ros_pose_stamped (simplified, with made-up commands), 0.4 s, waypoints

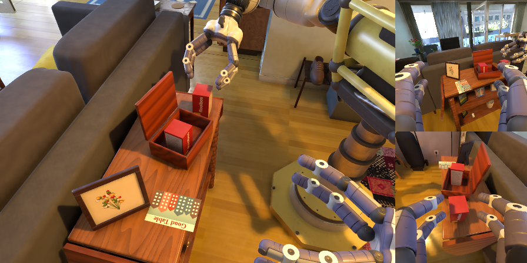R 617 -313 152, 60 55 -58, 74 -66 13, 96, tips 29 -61 235, 29 61 235, -29 61 235, -29 -61 235. L 666 307 270, 64 -76 -7, -76 -63 -14, 202, tips 29 117 235, 29 -117 234, -29 -117 234, -29 117 234. Camera 917 483 759, -22 -64 -73, -95 32 0
right_pose: {position: {x: 0.6173, y: -0.3134, z: 0.1516}, orientation: {x: -0.800, y: -0.390, z: -0.437, w: 0.133}}
right_gripper: {position: 0.0956}
right_thumb: {thumb_x: 0.0295, thumb_y: -0.0605, thumb_z: 0.2347}
right_index: {index_x: 0.0295, index_y: 0.0607, index_z: 0.2345}
right_middle: {middle_x: -0.0295, middle_y: 0.0610, middle_z: 0.2348}
right_ring: {ring_x: -0.0295, ring_y: -0.0605, ring_z: 0.2346}
left_pose: {position: {x: 0.6661, y: 0.3068, z: 0.2703}, orientation: {x: 0.640, y: -0.353, z: 0.637, w: 0.245}}
left_gripper: {position: 0.2017}
left_thumb: {thumb_x: 0.0295, thumb_y: 0.1169, thumb_z: 0.2345}
left_index: {index_x: 0.0295, index_y: -0.1169, index_z: 0.2345}
left_middle: {middle_x: -0.0295, middle_y: -0.1169, middle_z: 0.2345}
left_ring: {ring_x: -0.0295, ring_y: 0.1169, ring_z: 0.2345}

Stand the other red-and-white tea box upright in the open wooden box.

right_pose: {position: {x: 0.6377, y: -0.2806, z: 0.1235}, orientation: {x: -0.800, y: -0.389, z: -0.436, w: 0.133}}
right_gripper: {position: 0.0824}
right_thumb: {thumb_x: 0.0295, thumb_y: -0.0538, thumb_z: 0.2347}
right_index: {index_x: 0.0295, index_y: 0.0542, index_z: 0.2346}
right_middle: {middle_x: -0.0295, middle_y: 0.0545, middle_z: 0.2348}
right_ring: {ring_x: -0.0295, ring_y: -0.0541, ring_z: 0.2346}
left_pose: {position: {x: 0.6666, y: 0.3070, z: 0.2694}, orientation: {x: 0.641, y: -0.352, z: 0.637, w: 0.245}}
